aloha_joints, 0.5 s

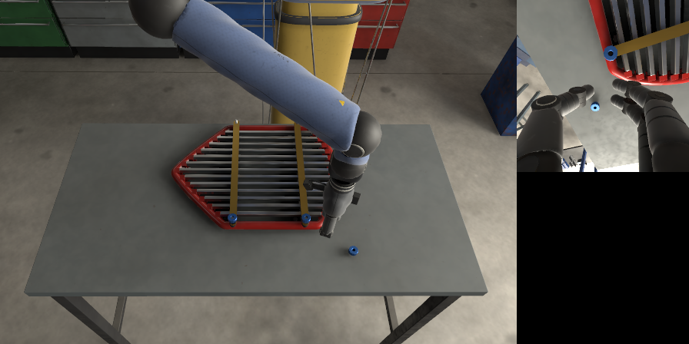R joints 86 20 -113 92 -65 -5 2, 749 -36 949, 0 0 -100, -94 34 0, 29, tips 0 -27 177, 15 25 178, -15 25 178. Torso joints 939. Base. Camera 1266 -232 1881, -59 1 -81, -1 100 1
[1.499, 0.349, -1.980, 1.602, -1.139, -0.085, 0.030, 0.19, 0.000, -0.027, 0.177, 0.015, 0.025, 0.178, -0.015, 0.025, 0.178, 0.939, 0.000, 0.000, 0.000]

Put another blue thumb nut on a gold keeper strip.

[1.580, 0.249, -2.118, 1.552, -1.023, 0.010, -0.834, 0.19, 0.000, -0.027, 0.177, 0.015, 0.026, 0.178, -0.015, 0.025, 0.178, 0.940, 0.000, 0.000, 0.000]
